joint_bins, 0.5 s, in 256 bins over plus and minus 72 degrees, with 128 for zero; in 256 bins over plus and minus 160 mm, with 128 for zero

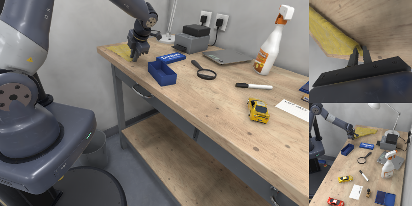R joints -65 39 81 33 57 -5, 182 505 921, -37 29 -88, 70 -54 -47, 16. Torso joints 460. Camera 466 -232 1224, -18 79 -59, 97 25 4

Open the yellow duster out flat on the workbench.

122 126 116 120 139 127 57 128
